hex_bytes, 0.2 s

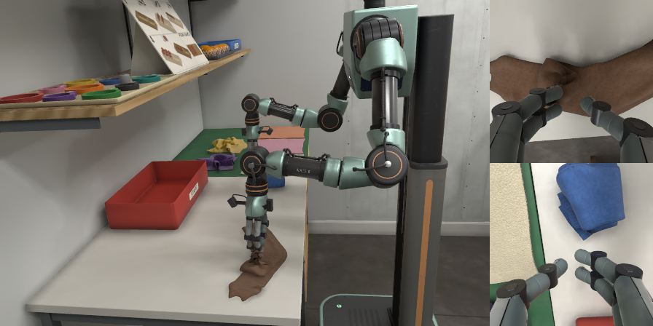R 3 526 1586, 0 100 0, -17 0 -99, 8, tips 0 -13 145, 12 12 147, -12 11 146. L -3 564 957, -3 100 -7, 38 7 92, 21, tips 0 20 145, 12 -18 147, -12 -18 147. Base. Camera 630, -2 32 95, 100 7 0

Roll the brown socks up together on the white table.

800800800800800800F0A80080080080080080080080080080272A7DE79280E81DD55800800800800800800800800800800800800
